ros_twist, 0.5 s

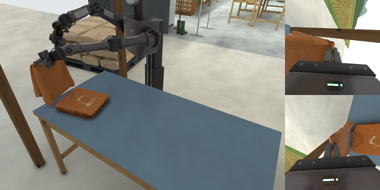R 668 -209 383, 21 -31 -93, -54 75 -37, 7. L 841 -76 377, 69 -62 -37, 22 -31 93, 7. Base. Camera 921 1362 962, -45 -69 -57, -83 56 -1

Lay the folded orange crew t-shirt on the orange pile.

right_twist: {linear: {x: -0.037, y: 0.051, z: -0.029}, angular: {x: 0.03, y: 0.01, z: -0.01}}
right_gripper: {position: 0.004}
left_twist: {linear: {x: -0.037, y: 0.052, z: -0.028}, angular: {x: 0.00, y: 0.01, z: -0.02}}
left_gripper: {position: 0.005}
cmd_vel: {linear: {x: 0.000, y: 0.000}, angular: {z: 0.000}}
